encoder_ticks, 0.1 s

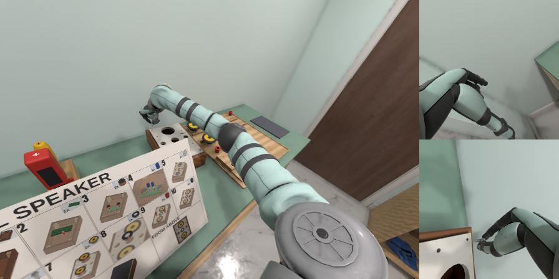R joints 79 49 -45 58 78 -69 6, 749 -299 128, 17 -30 -94, 87 50 0, 0, tips 13 29 105, 13 48 105, 5 37 60. L joints 57 127 -36 114 113 -59 53, 479 448 319, 14 3 -99, -97 -20 -14, 61, tips 13 11 103, 13 -89 104, 5 -37 63. Torso joints 162. Base. Head -43 29. Camera 183 -65 527, 51 -60 -62, -66 -73 16
2950,2605,1533,2708,2940,1265,2112,0,13,29,105,13,48,105,5,37,60,2697,3494,1642,3346,3339,1382,2650,61,13,11,103,13,-89,104,5,-37,63,162,0,0,2048,1559,2374

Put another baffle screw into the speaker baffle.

2951,2604,1532,2706,2940,1265,2111,0,13,31,104,14,46,105,5,37,60,2697,3493,1642,3344,3339,1382,2650,61,13,11,103,14,-89,104,6,-36,63,162,0,0,2048,1561,2374
